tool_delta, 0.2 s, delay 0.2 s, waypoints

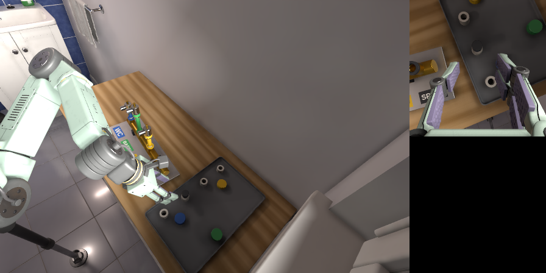R -60 564 274, 47 87 17, 34 0 -94, 56. Base. Camera 688, 8 75 65, 99 -10 0

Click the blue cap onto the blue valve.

R499560544496499505500 B500500500
